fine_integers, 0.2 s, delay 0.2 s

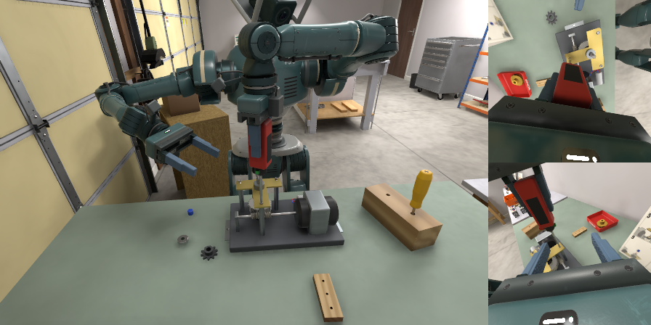R 461 -194 259, 46 82 -34, 87 -49 0, 80. L 465 -63 286, 0 -1 -100, -88 47 -1, 42. Base. Camera 956 -97 526, -87 -1 -49, 2 100 -6
46079,-19419,25883,-18804,-11018,-13288,8010,46472,-6286,28605,16134,-26874,166,4184,0,0,0

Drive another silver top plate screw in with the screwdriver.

46108,-19420,25874,-18808,-11020,-13290,8009,46287,-6253,29705,15836,-27171,96,3194,-6,1,0
